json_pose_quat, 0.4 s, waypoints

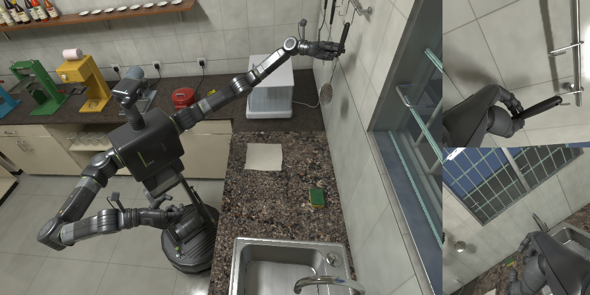R 469 -62 487, -25 92 -31, 97 26 0, 22, tips 17 21 106, 17 73 107, 6 43 74, -10 40 66, -22 39 60. L 444 788 674, 91 -33 27, -40 -87 28, 8, tips 15 -33 125, 24 -56 126, 6 -57 125, -10 -43 55, -22 -42 51. Camera 990 -138 1206, -61 33 -72, 60 79 -15
{"right": {"position": [0.469, -0.062, 0.487], "rotation": [0.465, -0.491, -0.643, -0.359], "gripper": 0.022, "thumb": [0.017, 0.021, 0.106], "index": [0.017, 0.073, 0.107], "middle": [0.006, 0.043, 0.074], "ring": [-0.010, 0.040, 0.066], "little": [-0.022, 0.039, 0.060]}, "left": {"position": [0.444, 0.788, 0.674], "rotation": [0.253, 0.604, -0.015, 0.756], "gripper": 0.008, "thumb": [0.015, -0.033, 0.125], "index": [0.024, -0.056, 0.126], "middle": [0.006, -0.057, 0.125], "ring": [-0.010, -0.043, 0.055], "little": [-0.022, -0.042, 0.051]}}

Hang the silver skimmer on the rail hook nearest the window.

{"right": {"rotation": [0.466, -0.491, -0.643, -0.360], "thumb": [0.017, 0.022, 0.106], "index": [0.016, 0.073, 0.107], "little": [-0.021, 0.039, 0.060]}, "left": {"rotation": [0.253, 0.604, -0.015, 0.755], "gripper": 0.014, "thumb": [0.015, -0.031, 0.125], "index": [0.023, -0.059, 0.126], "middle": [0.006, -0.060, 0.125]}}
